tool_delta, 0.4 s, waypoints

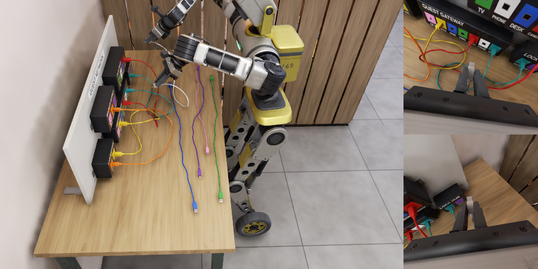R -253 838 1454, -66 70 25, 35 -1 94, 14. L -194 913 1214, -68 70 -20, -27 0 96, 14. Base. Camera 1039, 0 72 70, 100 0 0

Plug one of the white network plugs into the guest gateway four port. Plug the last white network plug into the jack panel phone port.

R478465476518500483486 L492509561483499516486 B500500500
